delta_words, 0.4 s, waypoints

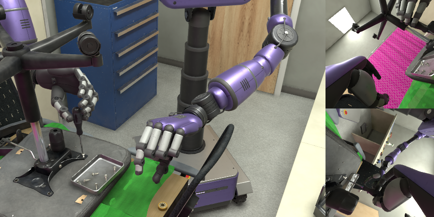R -288 682 1073, 34 25 -90, 94 -5 34, 26, tips 27 56 218, 37 107 219, 7 108 219, -21 102 213, -48 106 191. L -24 759 866, -33 66 -68, 53 72 44, 45, tips 27 -33 218, 27 -132 220, 11 -76 130, -17 -70 116, -37 -68 104. Camera 1605, 1 52 86, 100 -2 0

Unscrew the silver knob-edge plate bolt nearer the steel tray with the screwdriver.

R right 4 up 1 away 4 cw 24 close 15t504528492i499482494m500491497r500500500 L right 0t500500500i500500500m500500500r500499500l500500500
